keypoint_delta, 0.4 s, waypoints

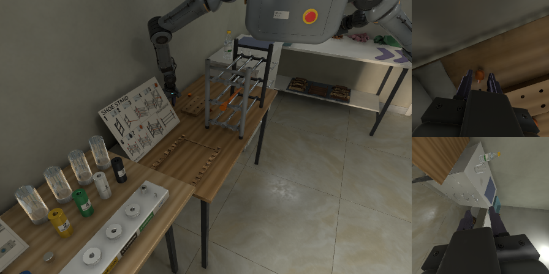R 674 394 1468, -39 50 77, -25 -87 43, 40. L -224 819 1366, -9 99 14, 85 0 53, 36. Base. Camera 862, 0 62 78, 100 0 0

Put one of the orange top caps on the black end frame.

R500500500 L498524503469499484530499522 B500500500
